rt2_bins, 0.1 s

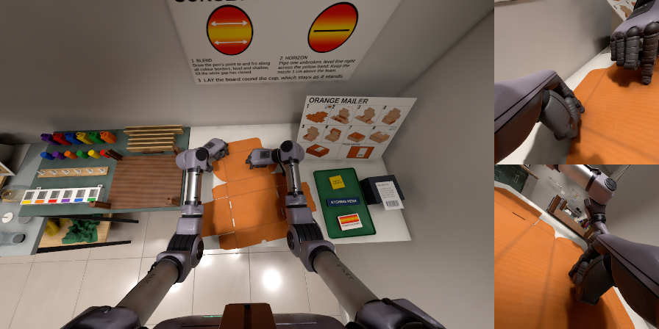R 501 -25 14, 3 38 -92, 6 92 38, 0, tips 21 44 80, 20 46 124, 5 43 74, -11 40 66, -27 37 59. L 576 93 13, 10 -36 -93, -81 51 -28, 0, tips 21 -44 81, 20 -45 124, 5 -43 74, -11 -40 66, -27 -38 60. Base. Camera 216 -1 779, 36 -1 -93, -2 -100 0

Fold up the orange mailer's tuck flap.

0 129 128 128 127 128 127 255 128 128 128 128 128 128 128 128 128 128 128 128 128 128 128 130 127 128 128 128 126 255 128 128 128 128 128 128 128 128 128 128 128 128 128 128 128 128 128 128
